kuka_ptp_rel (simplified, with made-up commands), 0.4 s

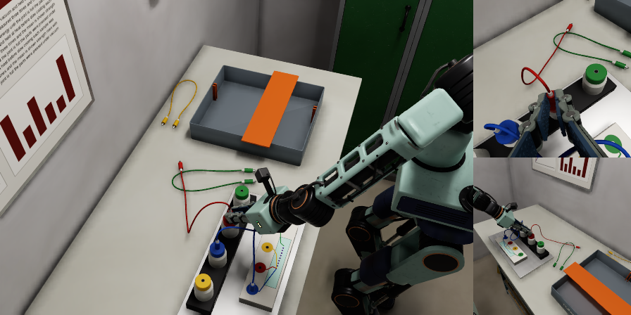R joints -86 41 -36 113 -42 30 117, 451 313 128, 65 -24 -72, -35 -94 0, 11. Torso joints 380. Base. Camera 219 967 1105, 22 -63 -74, -94 -33 0

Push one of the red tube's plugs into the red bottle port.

PTP_REL {A1 2.74, A2 1.65, A3 2.59, A4 -4.33, A5 4.79, A6 5.18, A7 -0.73}
GRIP(0.0)
